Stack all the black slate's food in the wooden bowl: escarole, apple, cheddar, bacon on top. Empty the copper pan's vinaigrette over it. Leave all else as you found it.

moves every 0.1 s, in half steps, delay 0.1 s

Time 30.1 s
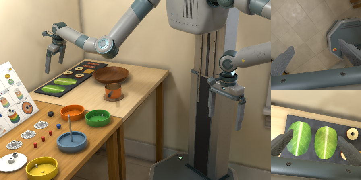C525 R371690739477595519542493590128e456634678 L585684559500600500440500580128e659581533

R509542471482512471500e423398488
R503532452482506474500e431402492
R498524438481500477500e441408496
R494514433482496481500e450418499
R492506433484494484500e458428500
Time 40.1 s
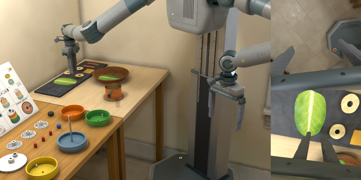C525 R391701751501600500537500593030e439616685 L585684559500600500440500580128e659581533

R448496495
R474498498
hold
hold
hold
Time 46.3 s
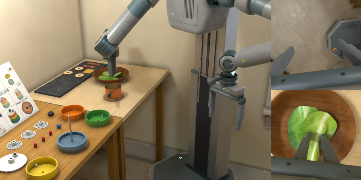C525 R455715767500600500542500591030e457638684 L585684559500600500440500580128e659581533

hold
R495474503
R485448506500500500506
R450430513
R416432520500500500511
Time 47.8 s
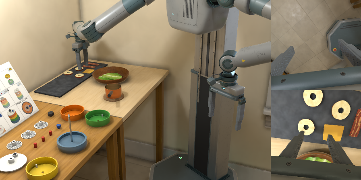C525 R402703779501600499542500591066e437620706 L585684559500600500440500580128e659581533

R384498526
R409498520
R445500512
hold
hold
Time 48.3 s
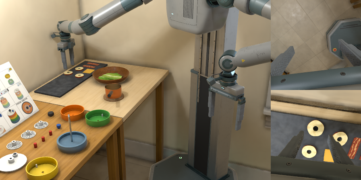C525 R382703783501600500542500591069e434616719 L585684559500600500440500580128e659581533

R498498501
hold
hold
R501520502
R501540502
R501556502
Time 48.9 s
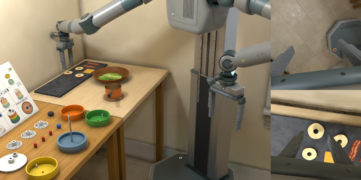C525 R381705783500600500542500591069e434617720 L585684559500600500440500580128e659581533

R500556500e511518526
R500548500
R500536500
R500522500
hold
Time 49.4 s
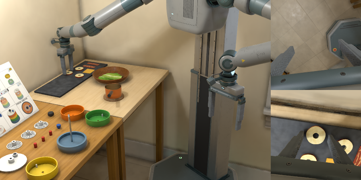C525 R381714783500600500542500591069e436620725 L585684559500600500440500580128e659581533

hold
R503500500498500501497
R503498500498500501496
hold
R501498502500500500497
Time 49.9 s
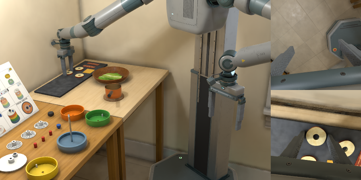C525 R381715783500600499542501591065e437621725 L585684559500600500440500580128e659581533

hold
R501498502500500500497
hold
R503498500500500500497
hold
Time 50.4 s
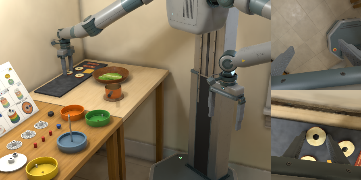C525 R381716783500600499542501591056e437621725 L585684559500600500440500580128e659581533

R503498500500500500497
hold
hold
hold
R500498500
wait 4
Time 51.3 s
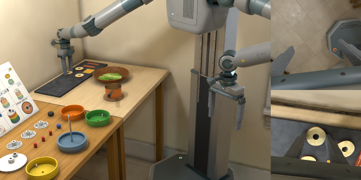C525 R381716783500600499542501591055e437621726 L585684559500600500440500580128e659581533

hold
R503498500
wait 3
R510470497
R521444495
R554428486
R587430478e497492392
R619448467e509504381
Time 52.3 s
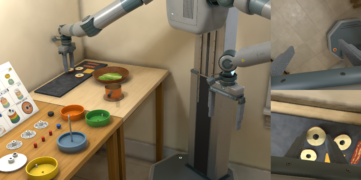C525 R387707782499600499542501591055e435619715 L585684559500600500440500580128e659581533

R637468462e520514386
R649486461e532524396
R652494461e537528407
R652498461500500497500e542530417
R652500461e543532423
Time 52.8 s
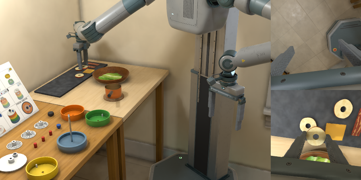C525 R414703774499600500542501591055e441623695 L585684559500600500440500580128e659581533

R652502461e545534429
R654502462e548534437
R653506463
R645514463
R620538472
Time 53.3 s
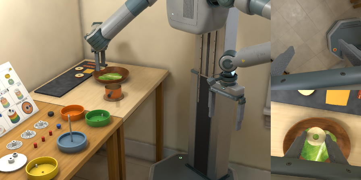C525 R443704766499600500542500591055e450630682 L585684559500600500440500580128e659581533

R585560479
R549568490
R522560497
R508540501
hold
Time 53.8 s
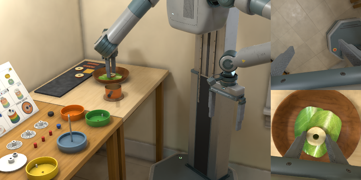C525 R454714763500600500542500591055e458637680 L585684559500600500440500580128e659581533

R501508502
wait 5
R500500503
hold
hold
R500500503500500500514
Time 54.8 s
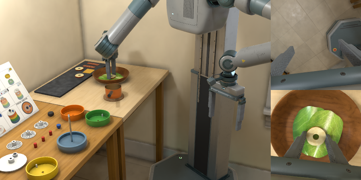C525 R454715763500600500542500591055e458637680 L585684559500600500440500580128e658581533

hold
hold
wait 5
R498476504
R490452510e475478503
R467432526e458466517
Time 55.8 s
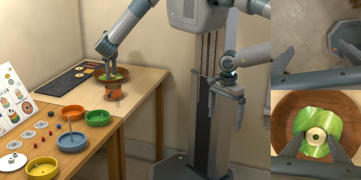C525 R454714763500600500542500591069e457636680 L585684559500600500440500580128e658581533

R441428542e445460536
R414446558
R398466570
R388484577
R385494579
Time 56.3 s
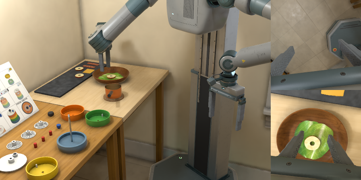C525 R440703772500600500542500591069e447630690 L585684559500600500440500580128e659581533

R383498580
R382500579
R383500580
R385500579e468468601
R388500577
